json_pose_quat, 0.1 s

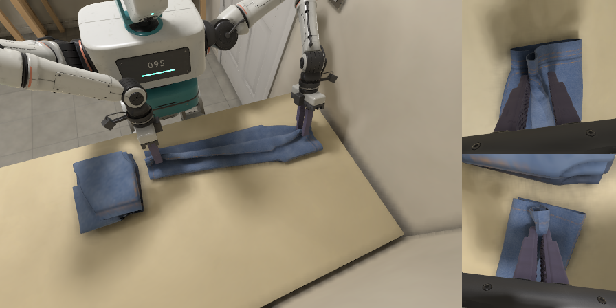R 322 -83 820, 25 0 -97, -97 0 -25, 6. L 383 464 818, 42 0 -91, 91 0 42, 28. Base. Camera 704 -29 1521, -40 24 -89, 37 93 9
{"right": {"position": [0.322, -0.083, 0.820], "rotation": [0.091, -0.701, 0.702, -0.091], "gripper": 0.006}, "left": {"position": [0.383, 0.464, 0.818], "rotation": [0.151, 0.691, 0.690, 0.154], "gripper": 0.028}, "base": [0.000, 0.000, 0.000]}

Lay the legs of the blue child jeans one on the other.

{"right": {"gripper": 0.007}, "left": {"position": [0.378, 0.462, 0.818], "rotation": [0.143, 0.693, 0.692, 0.143]}}
